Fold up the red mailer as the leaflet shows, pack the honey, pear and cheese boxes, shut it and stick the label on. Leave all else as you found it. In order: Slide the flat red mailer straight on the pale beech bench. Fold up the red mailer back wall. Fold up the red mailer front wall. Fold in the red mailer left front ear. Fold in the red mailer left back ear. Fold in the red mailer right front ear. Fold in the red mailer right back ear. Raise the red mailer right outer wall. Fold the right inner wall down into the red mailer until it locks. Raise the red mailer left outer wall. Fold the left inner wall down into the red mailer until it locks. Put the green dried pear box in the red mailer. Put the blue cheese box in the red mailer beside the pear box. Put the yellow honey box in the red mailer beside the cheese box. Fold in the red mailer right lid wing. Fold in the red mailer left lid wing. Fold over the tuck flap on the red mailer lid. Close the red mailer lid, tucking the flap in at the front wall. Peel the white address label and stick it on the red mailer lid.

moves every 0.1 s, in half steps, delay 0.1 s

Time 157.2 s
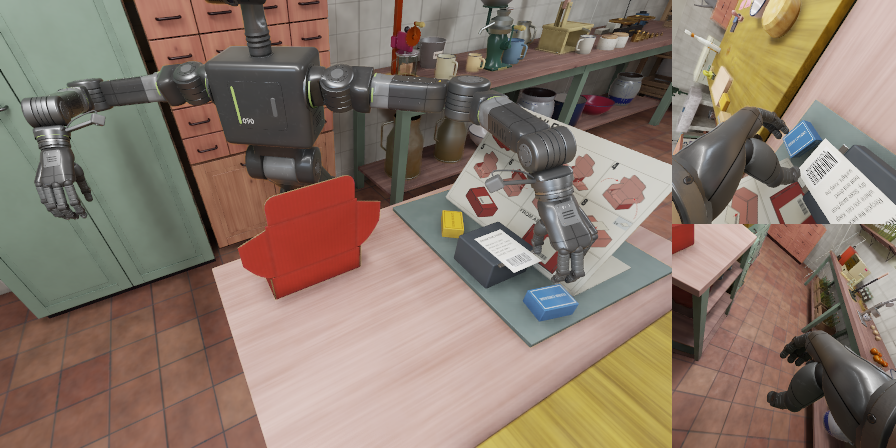C538 R345615420500600500528500404057t515510625i521583626m504583625r488584621l473585609e312579515 L604624368518597514479490597055t515488625i524418626m506419626r490460566l478461559e579576461

hold
hold
hold
L498498500
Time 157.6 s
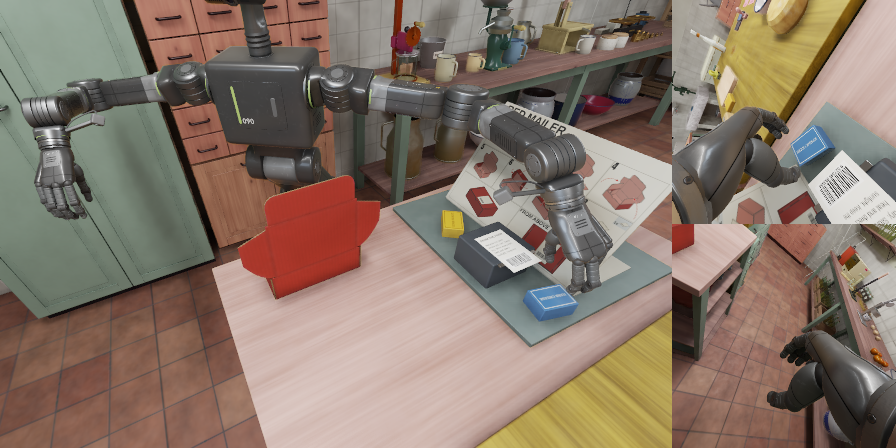C538 R345615420500600500528500404057t515510625i521583626m504583625r488584621l473585609e312579515 L606625364521597514478491597055t515488625i524418626m506419626r490460566l478461559e577578458

hold
L496496500
hold
hold
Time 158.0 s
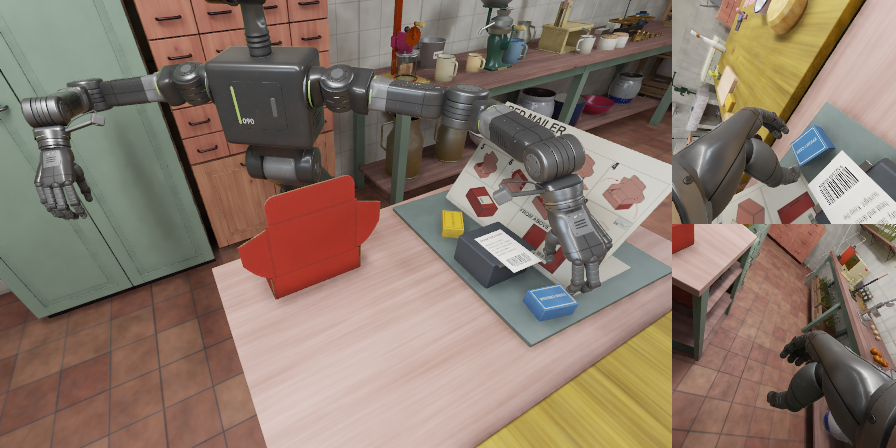C538 R345615420500600500528500404057t515510625i521583626m504583625r488584621l473585609e312579515 L606625364521597514478491597055t515488625i524418626m506419626r490460566l478461559e577578458

hold
L500528494t500503500i500497500m500496500
L501556488t500506500i500493500m500493500
L501568486
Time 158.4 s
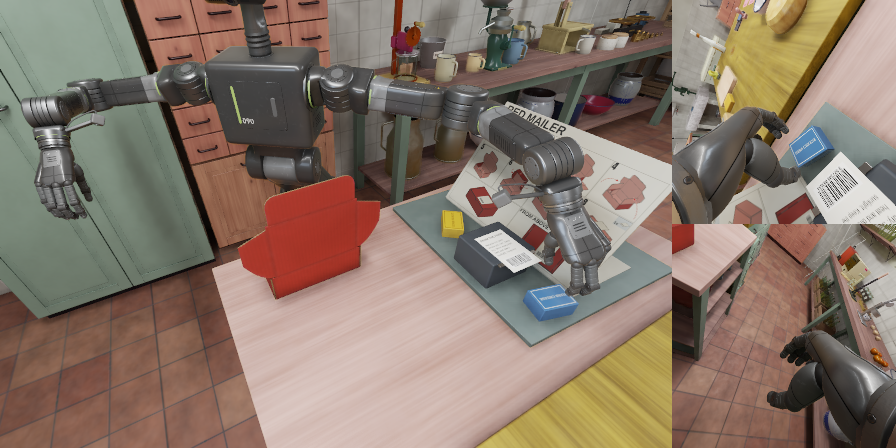C538 R345615420500600500528500404057t515510625i521583626m504583625r488584621l473585609e312579515 L606628364521597514478491597058t515490625i524417626m506417626r490460566l478461559e577578458

L501556490
L500546496
L500540500
L498532502
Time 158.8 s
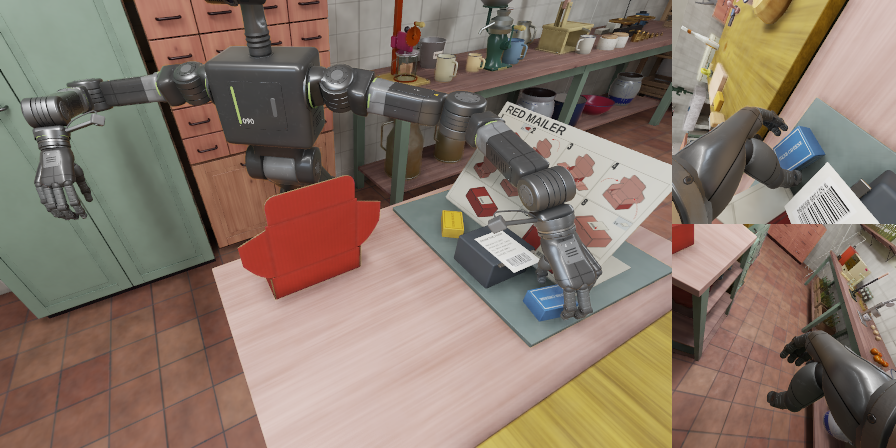C538 R345615420500600500528500404057t515510625i521583626m504583625r488584621l473585609e312579515 L607640362521597514478491597067t515494625i524411626m507412626r490460566l478461559e576582455

L498526502
L498514500
hold
hold
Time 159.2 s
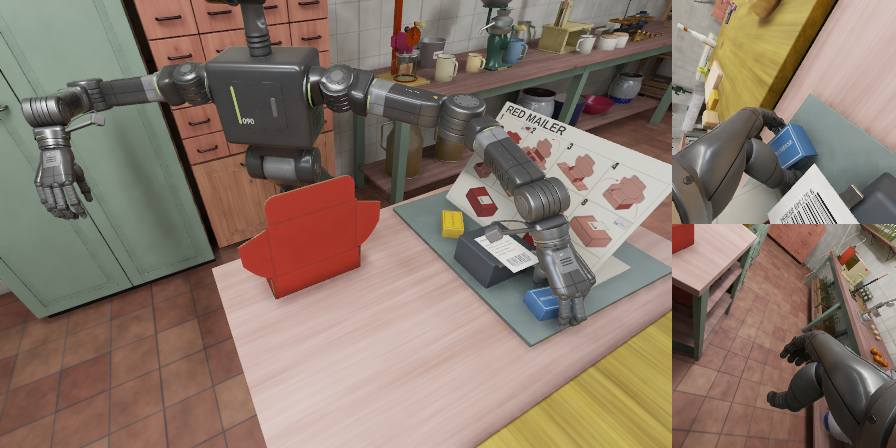C538 R345615420500600500528500404057t515510625i521583626m504583625r488584621l473585609e312579515 L606645362521597514478491597067t515494625i524411626m506412626r490460566l478461559e575583454

L500496502
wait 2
Lt500498500i500502500m500503500
Lt500496500i500504500m500505500
Lm500505500
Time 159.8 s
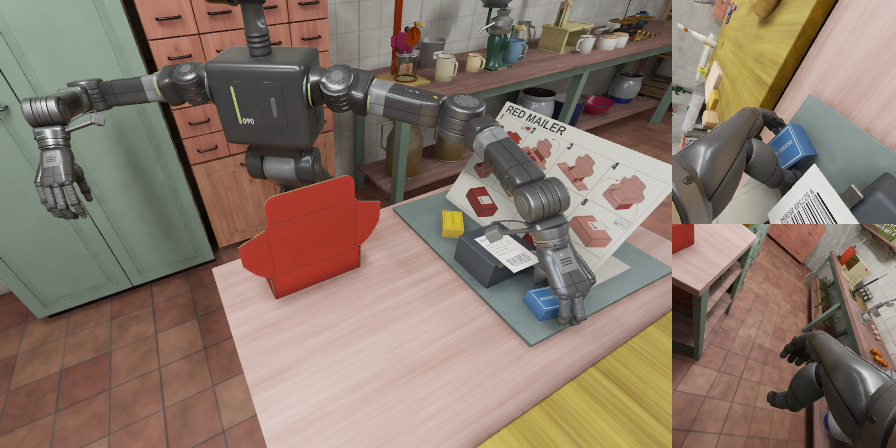C538 R345615420500600500528500404057t515510625i521583626m504583625r488584621l473585609e312579515 L606645362521597514478491597066t515493625i524412626m506413626r490460566l478461559e575583454

Lt500496500i500504500m500505500
Lt500497500i500504500m500505500
Lt500497500i500504500m500505500
Lt500496500i500505500m500505500
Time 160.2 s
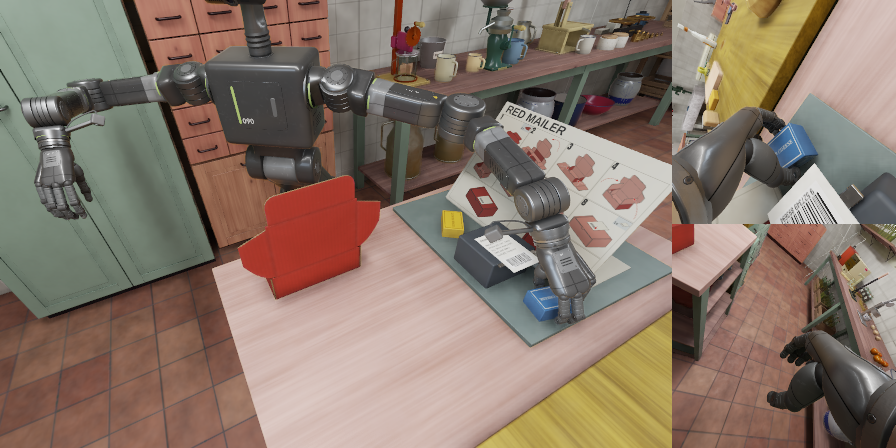C538 R345615420500600500528500404057t515510625i521583626m504583625r488584621l473585609e312579515 L606645362521597514478491597056t515489625i524418626m506420626r490460566l478461559e575583454

Li500505500m500506500
Lt500501500i500505500m500500499
Li500505500
Lt500497499i500501499m500503499
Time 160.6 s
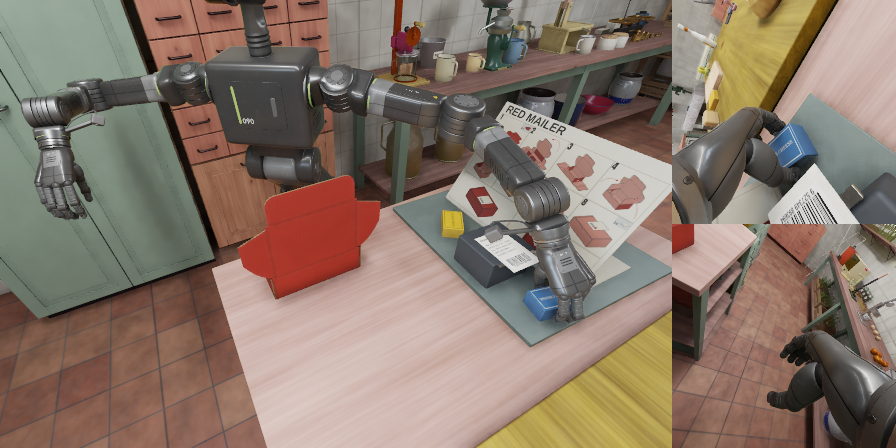C538 R345615420500600500528500404057t515510625i521583626m504583625r488584621l473585609e312579515 L606645362521597514478491597052t515490625i524422626m506422625r490460566l478461559e575583454

Lt500491499i499502499m500506499r500499498l500499499
Lt501486499i499504499m500507499r500500497l501500497
Lr500500497l501499497
Lt500487499i500506500m500507499r500500497
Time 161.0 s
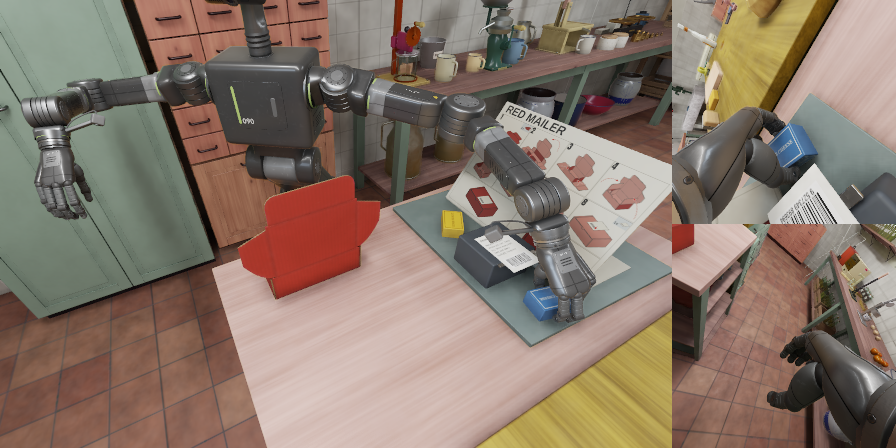C538 R345615420500600500528500404057t515510625i521583626m504583625r488584621l473585609e312579515 L606645362521597514478491597049t515488624i523423625m506424625r490460564l479461557e575583454

Lr500500497l501499498
Lt500489499r500500497l500500498
Lr500500497l500500498
hold
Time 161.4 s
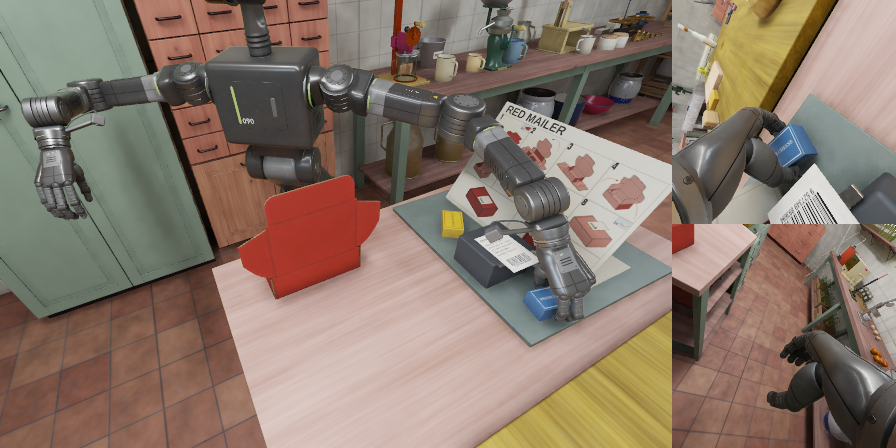C538 R345615420500600500528500404057t515510625i521583626m504583625r488584621l473585609e312579515 L606645362521597514478491597048t515487624i524424626m507424625r490460560l479460554e575583454

Lt500488499r500499497l500499498
L498490500
L498474500e502486500
L498452498r500499499l500499498
L498430498
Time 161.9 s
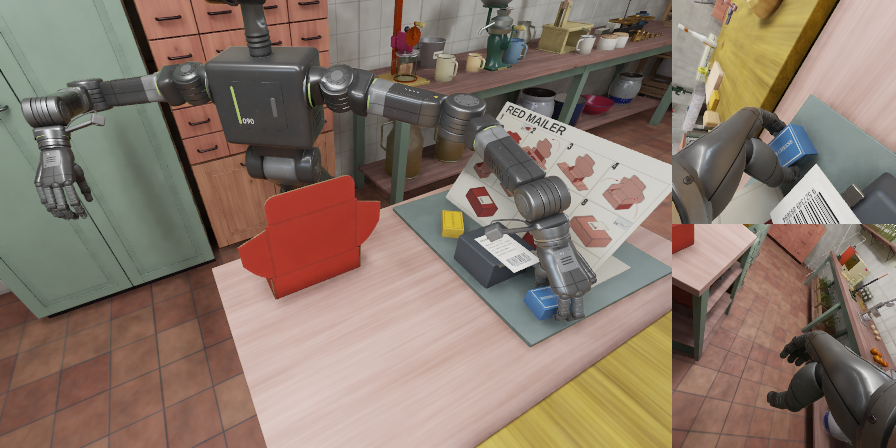C538 R345615420500600500528500404057t515510625i521583626m504583625r488584621l473585609e312579515 L606643362521597514478491597048t515487624i524424626m507424625r490459557l478459552e575582454

L490410495500502502500
L478392493498504504500r500499499
L464392502495510512500
L455402521493516522500
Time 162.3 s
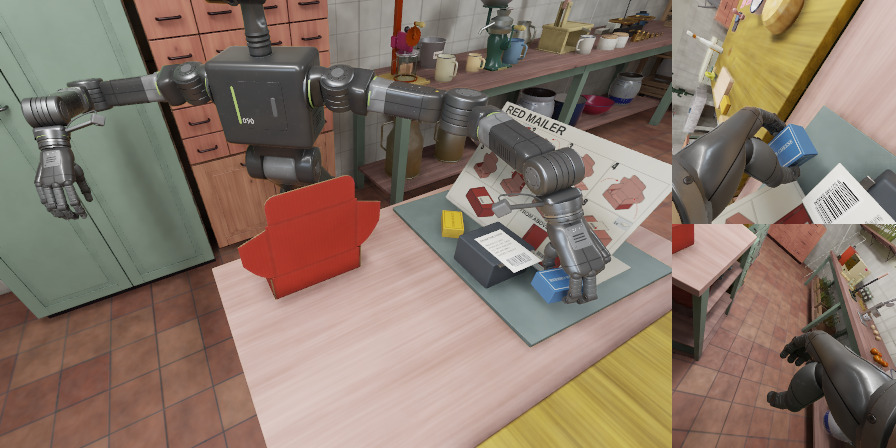C538 R345615420500600500528500404057t515510625i521583626m504583625r488584621l473585609e312579515 L605627360520597513479491597048t515487624i524424626m507424625r490458557l478458551e576579454

L447414545490520529500
L436420566490522531500
L425426584490522531500
L416432595490522531500
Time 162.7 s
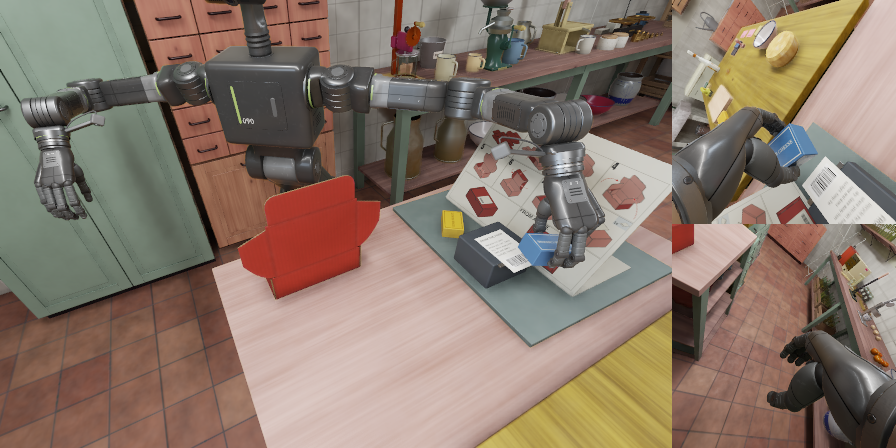C538 R345615419500600500528500404057t515510625i521583626m504583625r488584621l473585609e312579515 L594609368504600505493495600048t515487624i524424626m507424625r490458556l478458551e580573465

L412438601490522533500e515464613
L408446601490522533500e508476609
L404456599490522533500
L402466594490522533500
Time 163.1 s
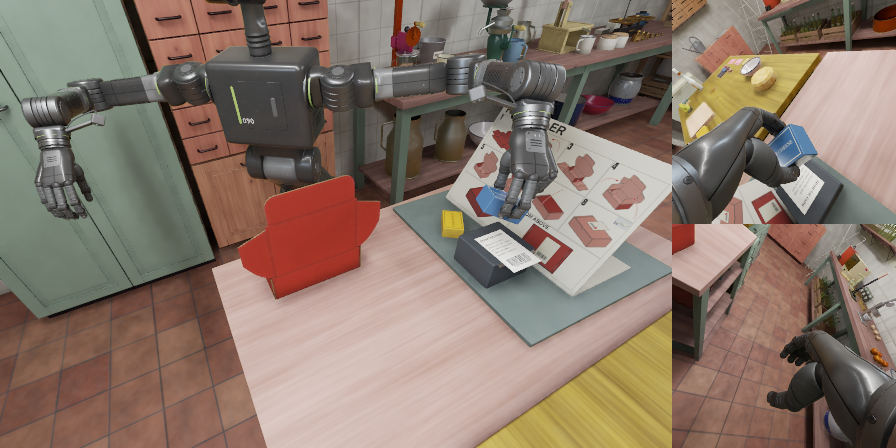C538 R345615420500600500528500404057t515510625i521583626m504583625r488584621l473585609e312579515 L576597387484599498509503600048t515487624i524424626m507424625r490458556l478458551e584566487

L401480582494524526500
L400490568499526514500
L394504558506530496500
L389516554511532481500
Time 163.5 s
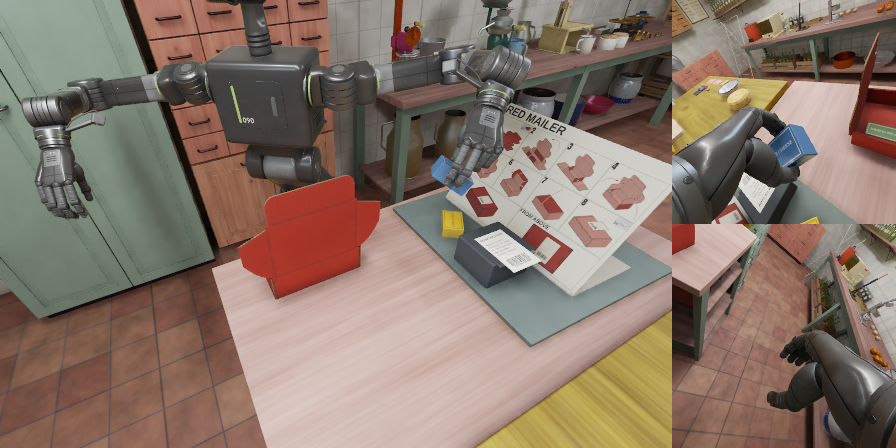C538 R345615420500600500528500404057t515510625i521583626m504583625r488584621l473585609e312579515 L556592404468595498524510597048t515487624i524424626m507424625r490458556l478458551e583565503

L379528551514534471500
L375536547514534467500e505492454
L376542537514534467500e509504422
L378546523514536467500e507520380
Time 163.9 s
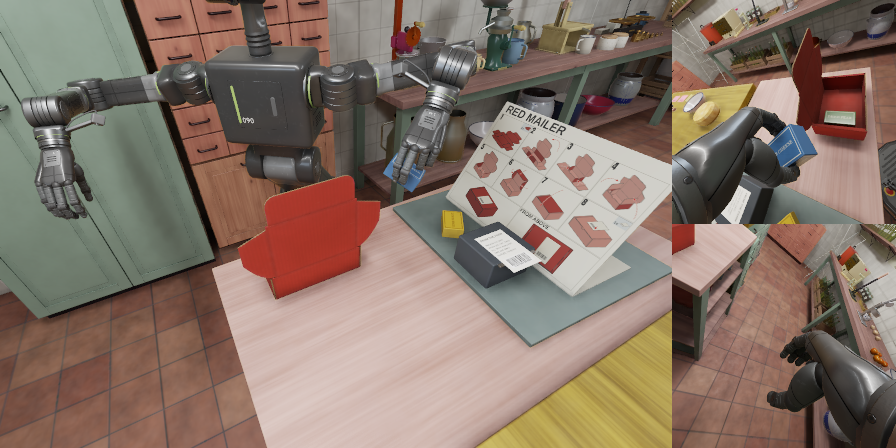C538 R345615420500600500528500404057t515510625i521583626m504583625r488584621l473585609e312579515 L533597415486598511546496589048t515487624i524424626m507424625r490458556l478458551e583563501

L383546509508536470500
L386544495497534478500t502488499m499507498r499499500
L391544484487534487500
L393546478480534493500
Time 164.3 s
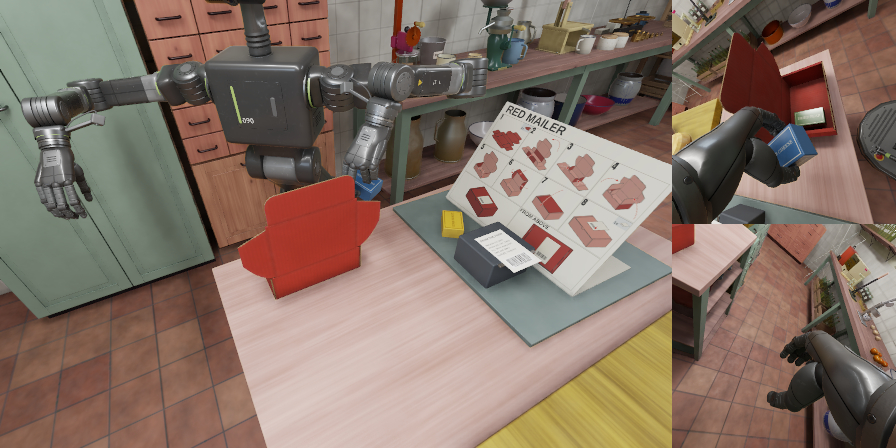C538 R345615420500600500528500404057t515510625i521583626m504583625r488584621l473585609e312579515 L511606419511598516564481575048t515487624i524424626m507424625r490457556l478458551e582569474

L393548472478536495500
L394550464476536495500
L397554452476536497500
L399556440476534497500t499488499e429560410
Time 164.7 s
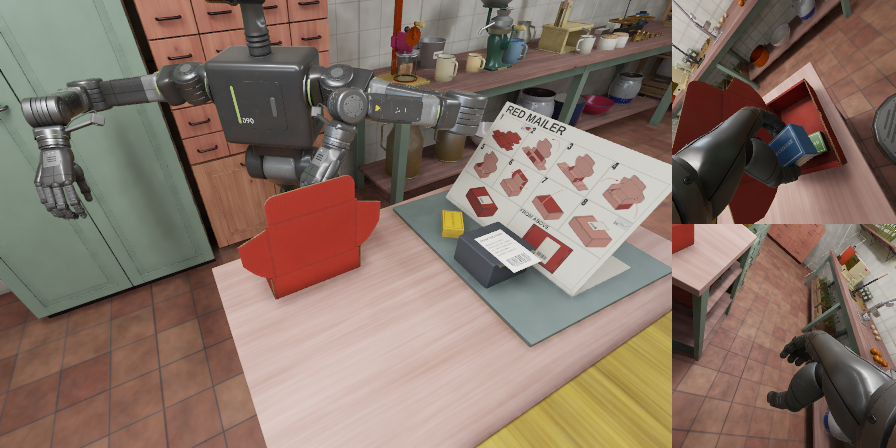C538 R345615420500600500528500404057t515510625i521583626m504583625r488584621l473585609e312579515 L489616412518598498579487559048t516487625i524424626m506424625r490457556l478458550e573581450

L423546447480528497500
L462522472
L492504492496504500500
hold
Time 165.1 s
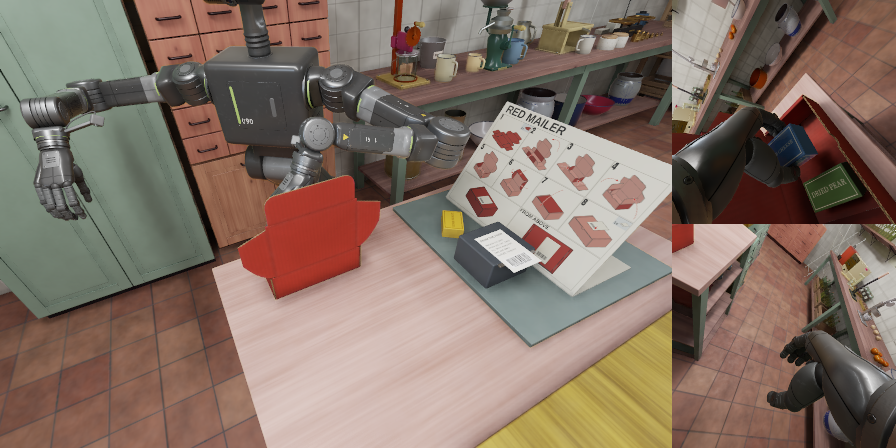C538 R344615419500600500528500404057t515510625i521583626m504583625r488584621l473585609e312579515 L473626402519597483589491545048t515487625i524424626m506424625r490457556l478458550e562591436

hold
hold
hold
L502498500
L504498500
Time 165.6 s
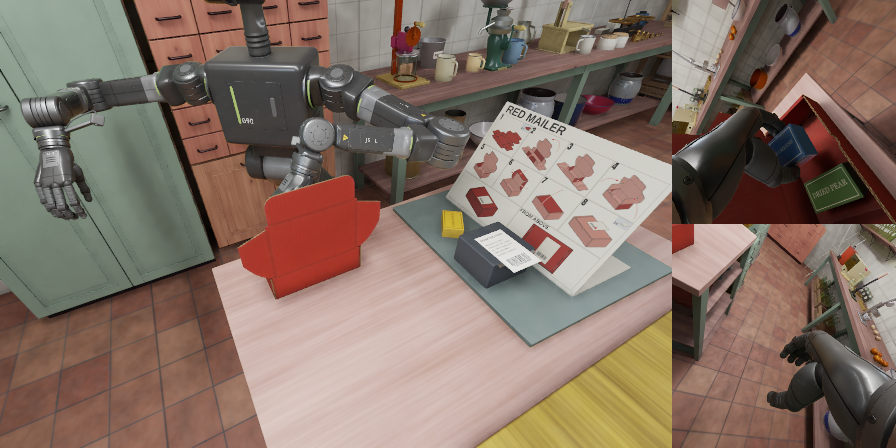C538 R344615420500600500528500404057t515510625i521583626m504583625r488584621l473585609e312579515 L474625402518597482589491545048t515487625i524424626m506424625r490457556l478458550e562591436

hold
hold
L502498502
hold
L502504500
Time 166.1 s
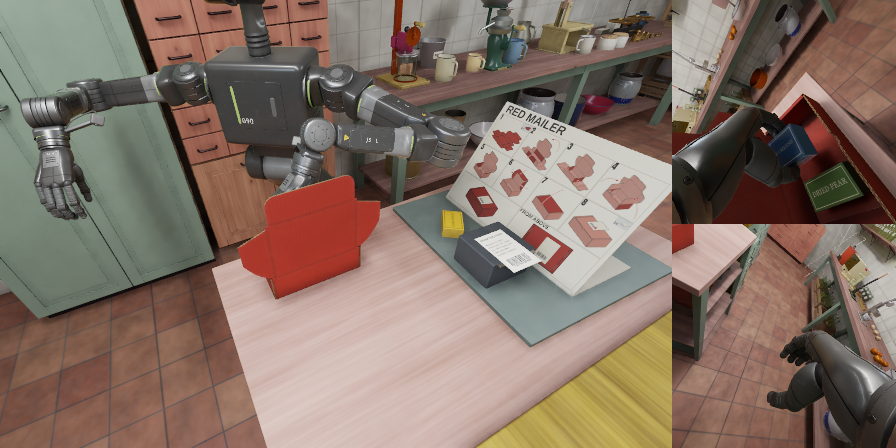C538 R344615420500600500528500404057t515510625i521583626m504583625r488584621l473585609e312579515 L474626402518597482589491545048t515487625i524424626m506424625r490457556l478458550e562590437

L502528500
L504554498
L504562500
L504558500
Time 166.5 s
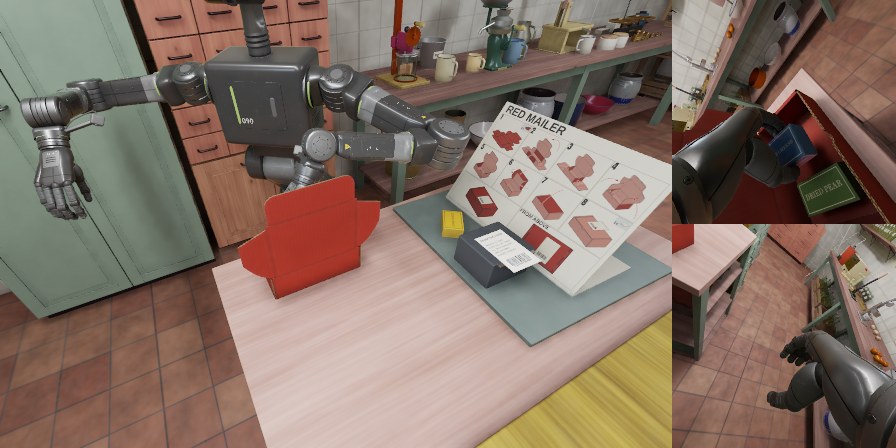C538 R344615420500600500528500404057t515510625i521583626m504583625r488584621l473585609e312579515 L475633402518597483589491545048t515487625i524424626m506424625r490457556l478458551e563592438

L502548500
L502542500
L500534500500502500500
L502528502
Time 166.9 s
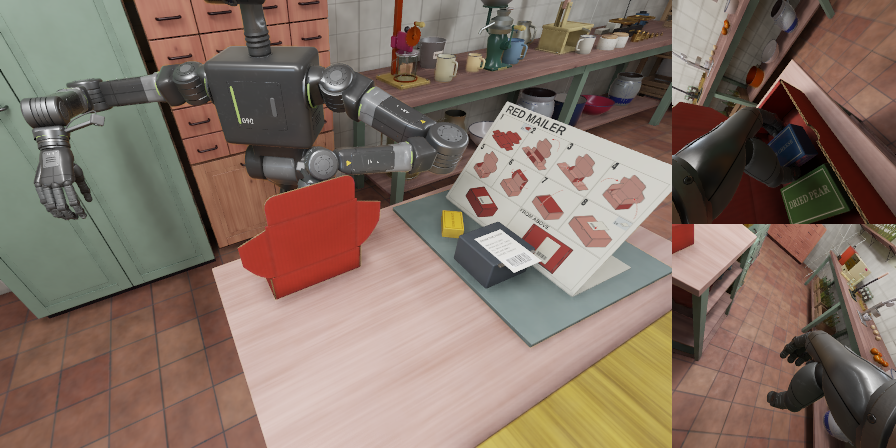C538 R344615420500600500528500404057t515510625i521583626m504583625r488584621l473585609e312579515 L475643402518597483589491545048t515487625i524424626m506424625r490457556l478458550e563596440

L508518504
L514510507
L512504505
hold
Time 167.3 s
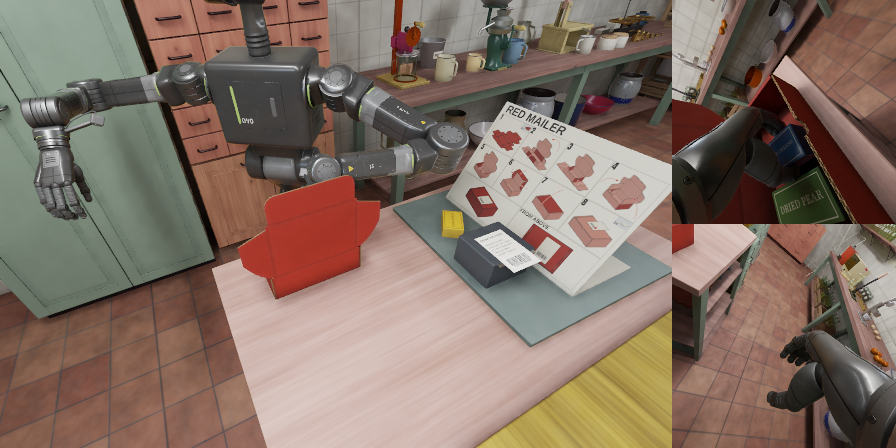C538 R344615420500600500528500404057t515510625i521583626m504583625r488584621l473585609e312579515 L476647403518597482589491544048t515487625i524424626m506424625r490457556l478458550e564597442

hold
hold
Lt500494500i500503500m500504499
Lt501500500i500500501m500501500
Lt500501500i500499500m500499500
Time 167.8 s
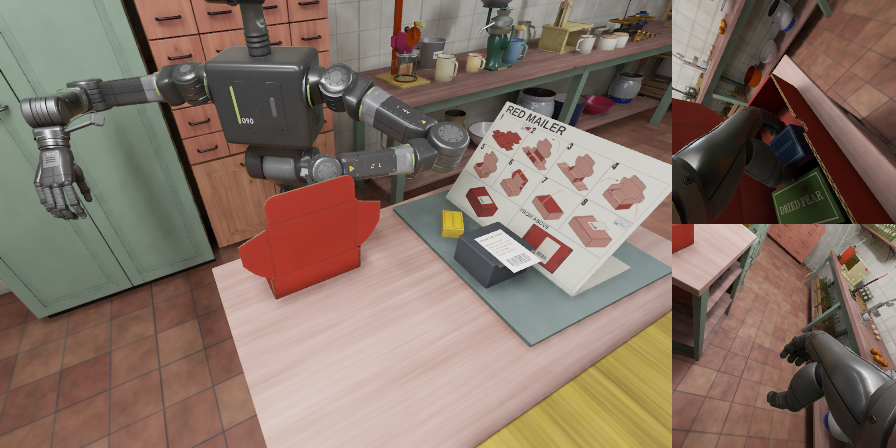C538 R344615420500600500528500404057t515510625i521583626m504583625r488584621l473585609e312579515 L477647403519597483589491544048t515487625i524424626m506424625r490457556l478458550e565597442

Lt500501500i500498500m500498500
Lt500502500i500498499m500498500
Lt500502500i500497500m500497500
Lt500504500i500495500m500495500r500502503l500501503
Lr500501503
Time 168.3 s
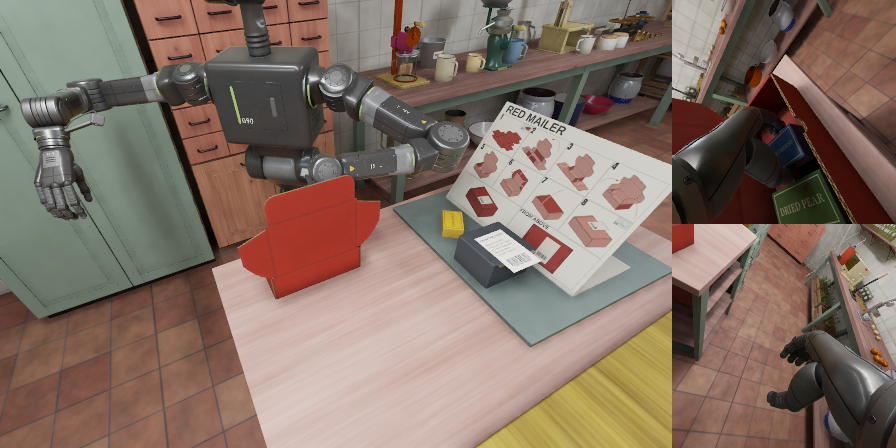C538 R344615420500600500528500404057t515510625i521583626m504583625r488584621l473585609e312579515 L477647403518597483589491544054t515490625i524421626m506421625r490457556l478458550e565597442

Lr500502506l501502506
Lt500501499l501501503
Lr500500504
Lr500500502l500500502
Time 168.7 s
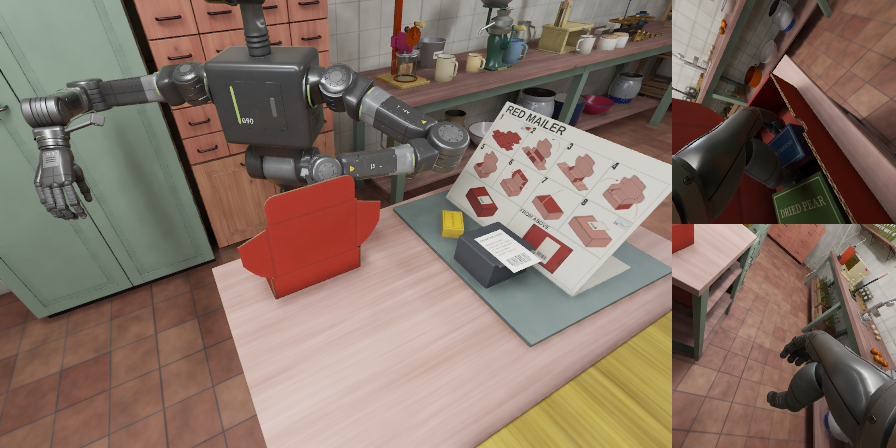C538 R344615420500600500528500404057t515510625i521583626m504583625r488584621l473585609e312579515 L477647403518597483589491544060t515492625i524417626m506417625r490459562l478460556e565597442

Lr500500502
Lt499500500r500500502
Lr500500502l501500502
L502494500
L500466500r500501501
L500432502t500499500
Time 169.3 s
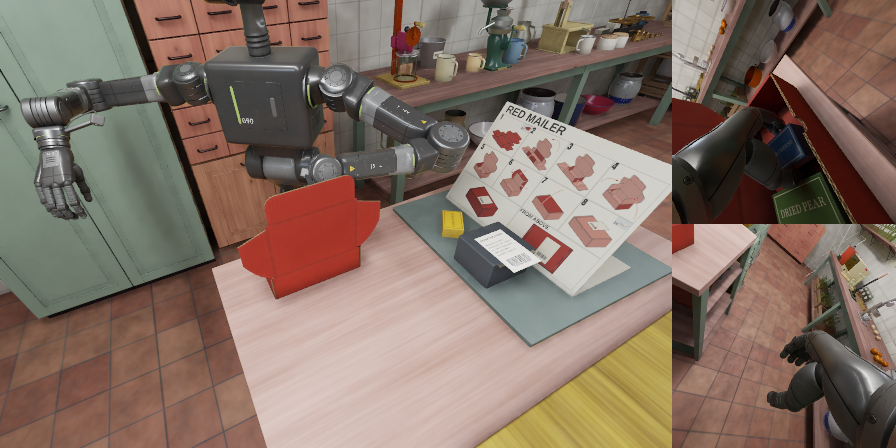C538 R344615420500600500528500404057t515510625i521583626m504583625r488584621l473585609e312579515 L477647403518597483589491544060t515492624i524417626m506417625r490459566l479461559e565597443

L498396508
L495382514t500498500
L495414512
hold
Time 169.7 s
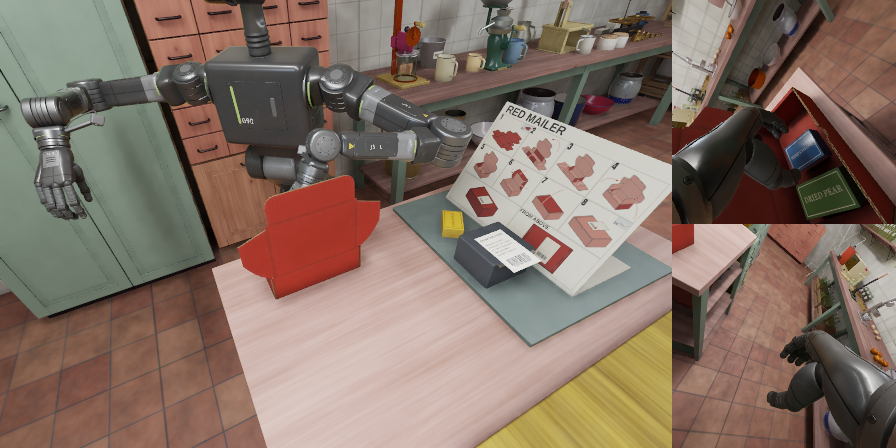C538 R344615420500600500528500404057t515510625i521583626m504583625r488584621l473585609e312579515 L476629404518597482589491544059t515491624i524417626m506417625r490460566l479460559e565591440

hold
hold
L502500500
B499500503
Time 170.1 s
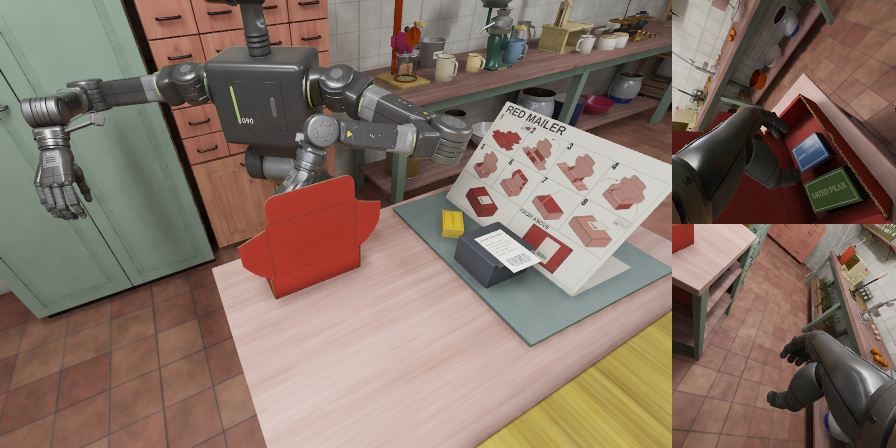C538 R344615420500600500528500404057t515510625i521583626m504583625r488584621l473585609e312579515 L476625405518597482589491544058t515490624i524417626m506417625r490460566l479460559e564590439

B497500513
B495499527
B492499542
B489498553
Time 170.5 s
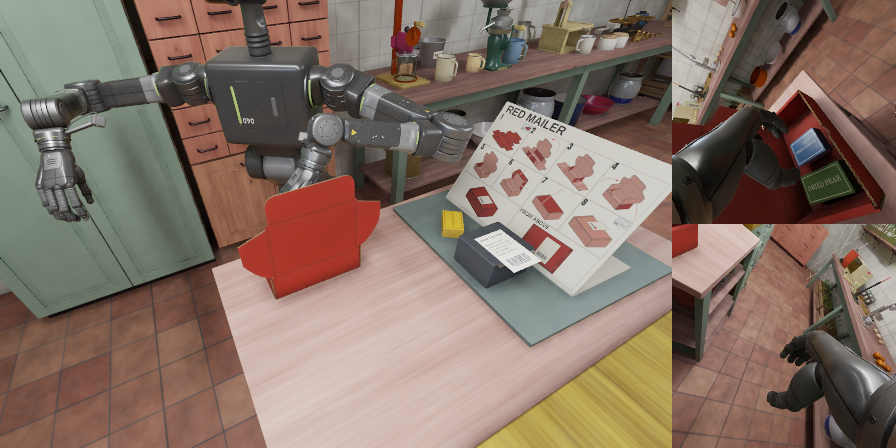C538 R348615417500600500531500405057t515510625i521583626m504583625r488584621l473585609e312579511 L480625406519597483588491548058t515490624i524417626m506417625r490460566l479460559e567590444

B487498564
B486498571
B486498575
B485497575
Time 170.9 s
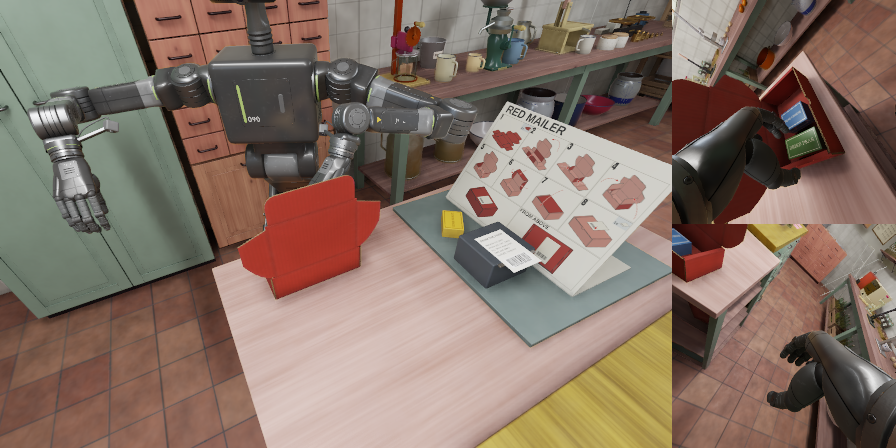C538 R367615405500600500548500412057t515510625i521583626m504583625r488584621l473585609e314579492 L498625419522597487578491562058t515490624i524417626m506417625r490460566l479460559e577590471

B485497574
B486498569
B488498561
B490498551
